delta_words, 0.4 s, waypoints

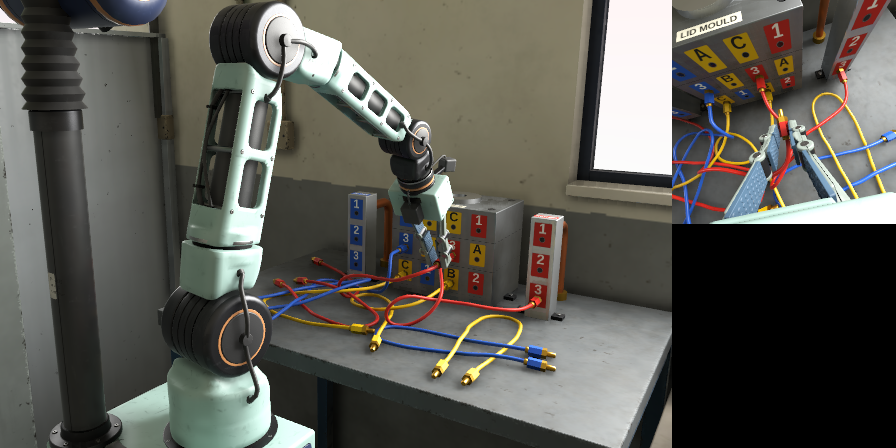R 197 337 1185, 29 85 43, 82 0 -57, 17. Base. Camera 474, 0 23 97, 100 0 0

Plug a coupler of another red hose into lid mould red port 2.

R right 39 down 65 away 11 ccw 4 close 17 B500500500
